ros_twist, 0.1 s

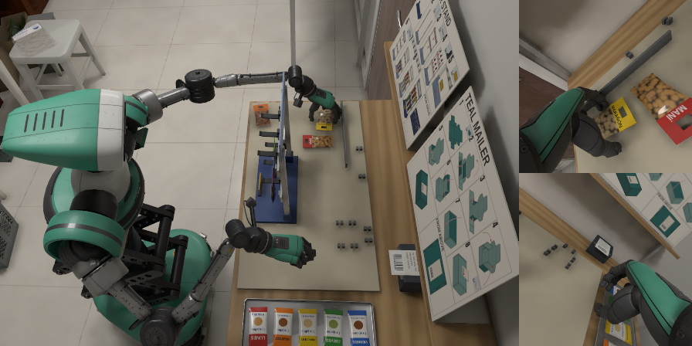R 625 -176 940, 25 0 -97, 97 -1 25, 30, tips 15 24 125, 23 69 125, 7 69 125, -10 40 66, -21 39 59. L 722 431 825, 2 0 -100, -100 10 -2, 70, tips 15 -3 125, 23 -88 126, 6 -88 126, -10 -40 66, -21 -39 60. Base. Camera 627 -689 2079, -9 57 -82, 100 5 -7

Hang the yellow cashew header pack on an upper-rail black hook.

right_twist: {linear: {x: 0.000, y: 0.000, z: 0.000}, angular: {x: 0.00, y: 0.00, z: 0.00}}
right_gripper: {position: 0.030}
right_thumb: {thumb_x: 0.000, thumb_y: 0.000, thumb_z: 0.000}
right_index: {index_x: 0.000, index_y: 0.000, index_z: 0.000}
right_middle: {middle_x: 0.000, middle_y: 0.000, middle_z: 0.000}
right_ring: {ring_x: 0.000, ring_y: 0.000, ring_z: 0.000}
right_little: {little_x: 0.000, little_y: 0.000, little_z: 0.000}
left_twist: {linear: {x: 0.000, y: 0.000, z: 0.000}, angular: {x: 0.00, y: 0.00, z: 0.00}}
left_gripper: {position: 0.061}
left_thumb: {thumb_x: 0.000, thumb_y: -0.056, thumb_z: -0.001}
left_index: {index_x: 0.000, index_y: 0.016, index_z: 0.000}
left_middle: {middle_x: 0.000, middle_y: 0.036, middle_z: -0.010}
left_ring: {ring_x: 0.000, ring_y: 0.000, ring_z: -0.020}
left_little: {little_x: -0.005, little_y: 0.002, little_z: -0.023}
cmd_vel: {linear: {x: 0.000, y: 0.000}, angular: {z: 0.00}}
